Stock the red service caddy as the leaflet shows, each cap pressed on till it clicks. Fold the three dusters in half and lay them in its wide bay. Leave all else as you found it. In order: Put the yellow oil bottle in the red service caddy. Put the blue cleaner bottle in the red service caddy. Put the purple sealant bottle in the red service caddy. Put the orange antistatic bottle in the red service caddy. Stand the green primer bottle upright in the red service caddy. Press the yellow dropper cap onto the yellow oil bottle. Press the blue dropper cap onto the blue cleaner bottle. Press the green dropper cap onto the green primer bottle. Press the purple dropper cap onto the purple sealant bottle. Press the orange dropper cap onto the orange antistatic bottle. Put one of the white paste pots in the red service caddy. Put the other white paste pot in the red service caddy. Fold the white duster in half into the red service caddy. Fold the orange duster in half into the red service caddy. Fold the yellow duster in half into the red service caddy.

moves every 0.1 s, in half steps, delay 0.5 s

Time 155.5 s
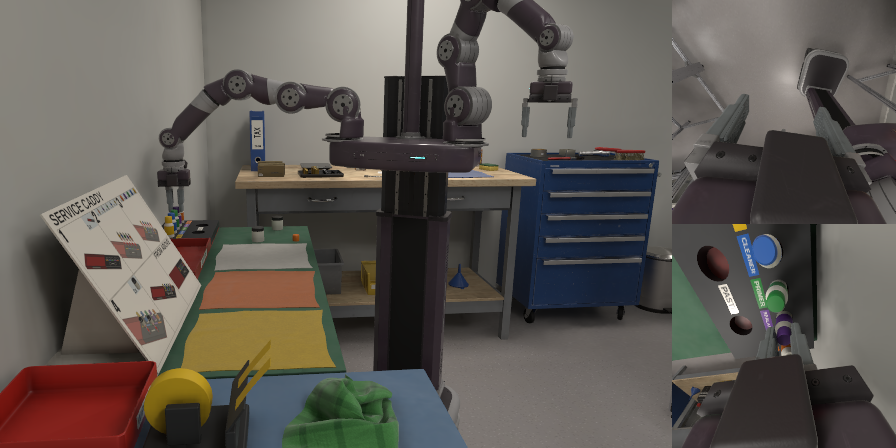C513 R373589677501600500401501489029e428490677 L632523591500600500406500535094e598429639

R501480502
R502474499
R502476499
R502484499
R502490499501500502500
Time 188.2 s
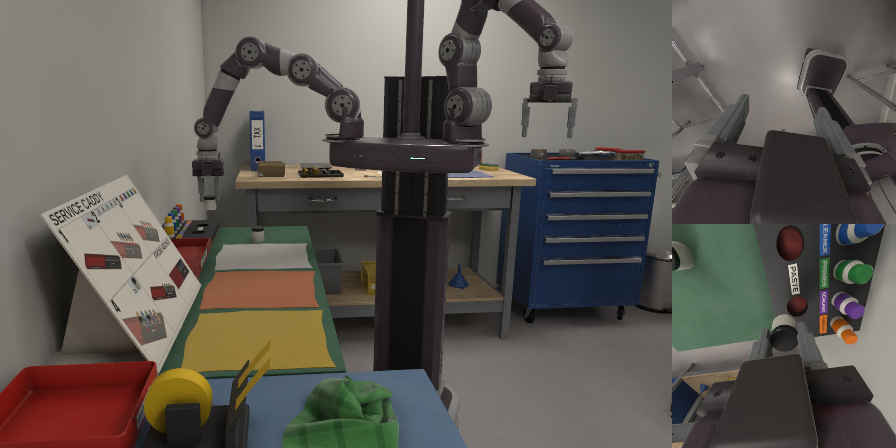C513 R395582680500600500401500489037e436469679 L632523591500600500406500535094e598428638

hold
hold
hold
hold
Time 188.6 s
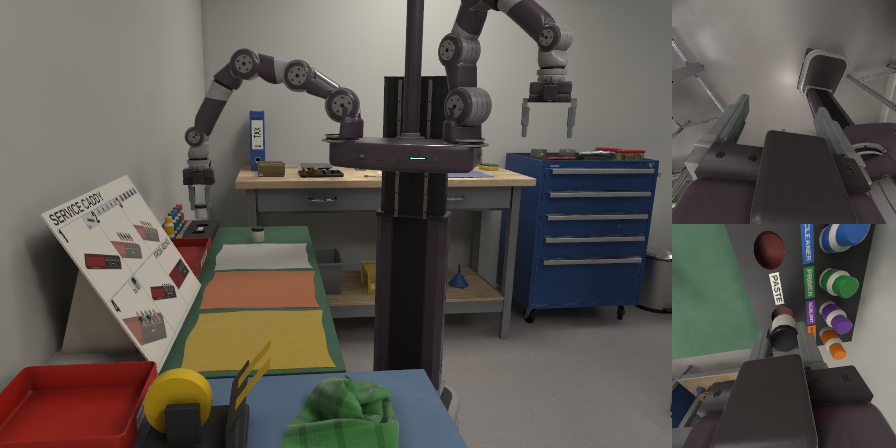C513 R392589679500600500401500489037e433475678 L632523591500600500406500535094e598428638

R504498501
hold
hold
R504496499
hold
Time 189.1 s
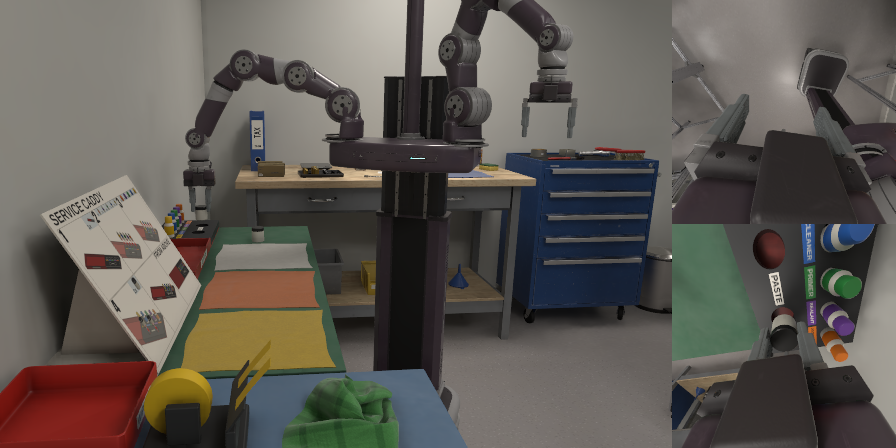C513 R392589680500600500401500489037e433475679 L632523591500600500406500535094e598428638

hold
R502498499
R502502499
R502504499
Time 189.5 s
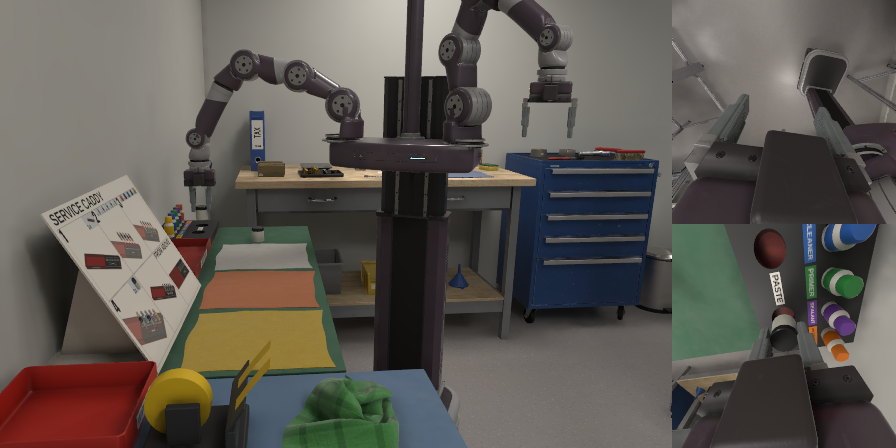C513 R392589680500600500401500489037e433475679 L632523591500600500406500535094e598428638

R502506499
R502508499
R502510499
R502510499
R502508499
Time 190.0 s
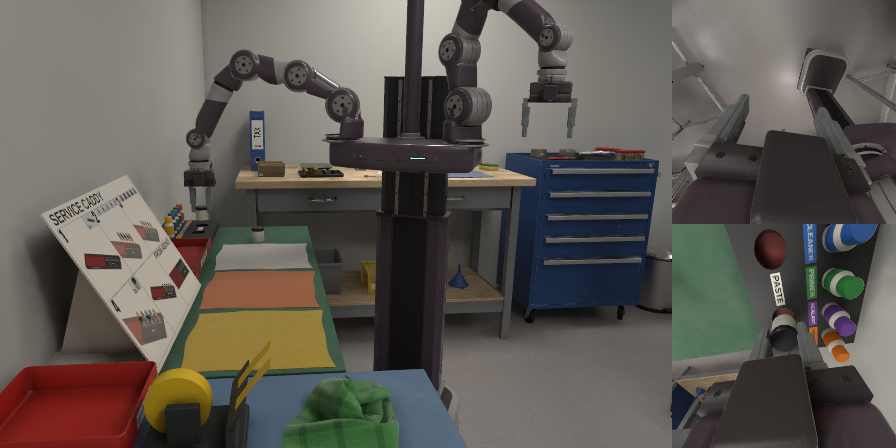C513 R392590679500600500401500489037e433476679 L632523591500600500406500535094e598428638

R502508499
R503508501
R503508501
R502510499
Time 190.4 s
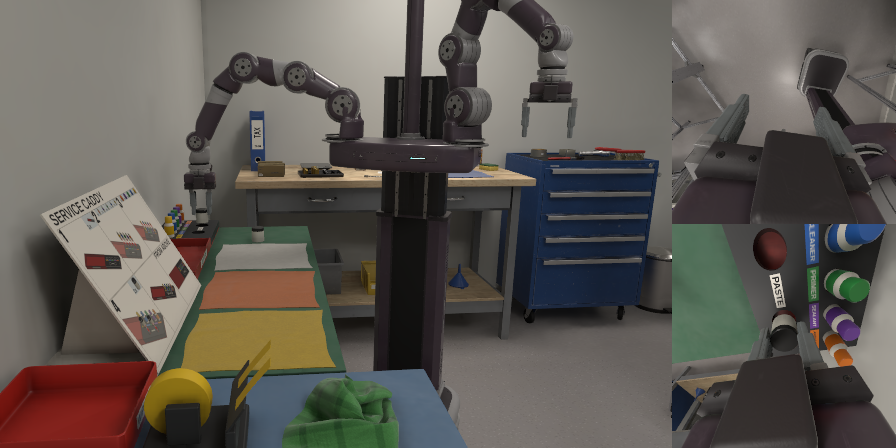C513 R392592679500600500401500489037e432477679 L632523591500600500406500535094e598428638

R502510499
R502510499
R503508501
R502508499
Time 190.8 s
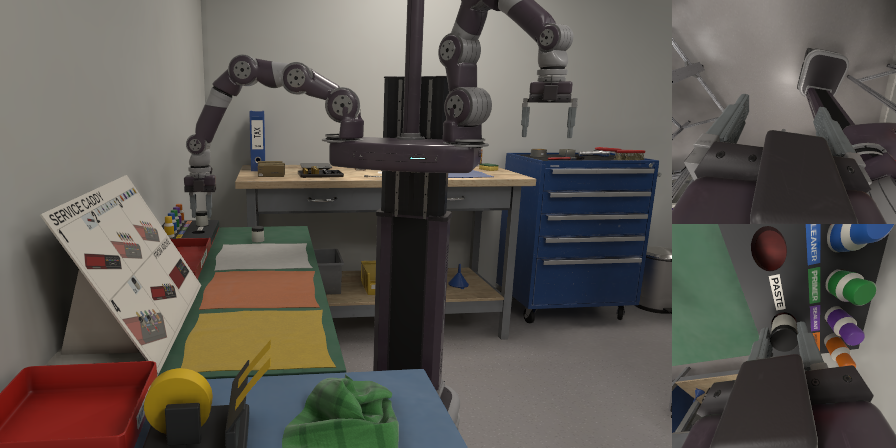C513 R392595679500600500401500489037e432479679 L632523591500600500406500535094e598428638

R502508499
R502508499
R503508501
R503510501
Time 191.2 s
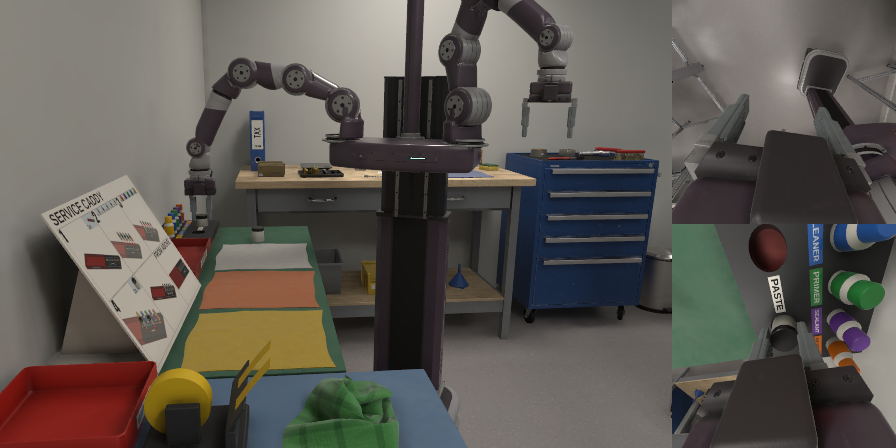C513 R392597679500600500401500489037e431481679 L632523591500600500406500535094e598428638

R502508499
R502498499
hold
hold
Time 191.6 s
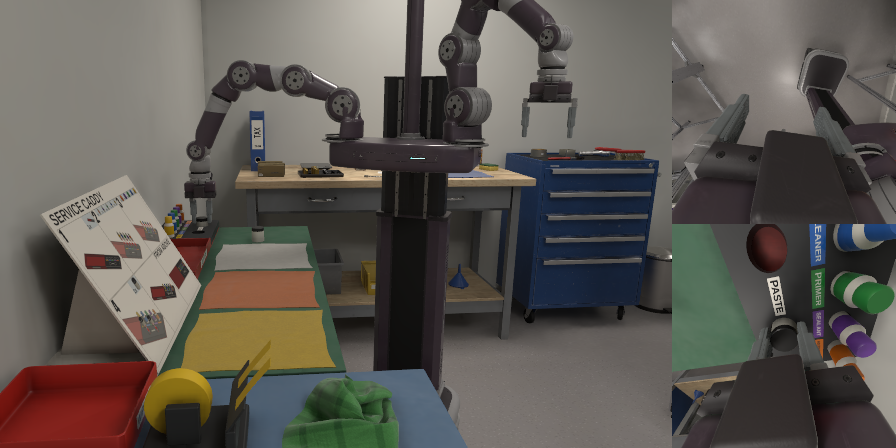C513 R392599679500600500401500489037e431483679 L632523591500600500406500535094e598428638

hold
hold
hold
R502498499500500500517
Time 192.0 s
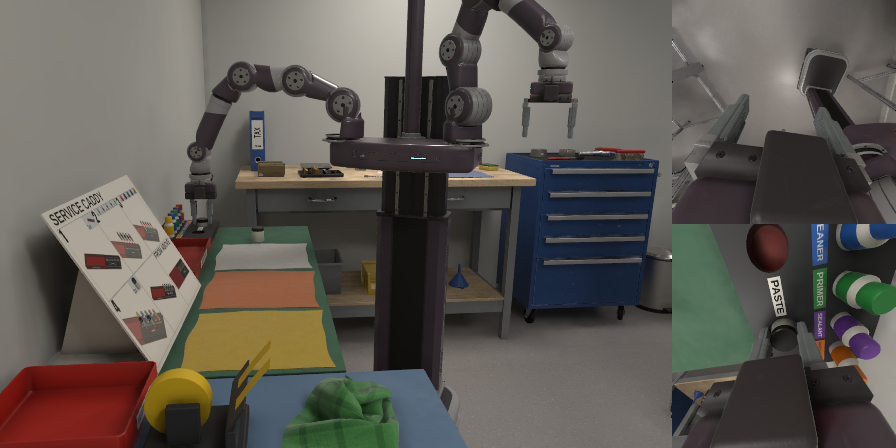C513 R392600679500600500401500489037e430484679 L632523591500600500406500535094e598428638

hold
hold
hold
R502496499
R502484499
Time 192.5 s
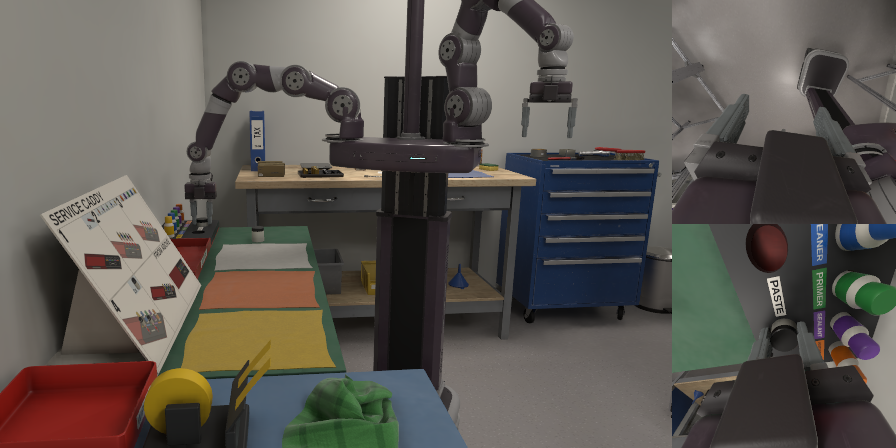C513 R392600679500600500401500489051e430484679 L632523591500600500406500535094e598428638

R502472499
R503456501
R504448501
R502456499
R502472499
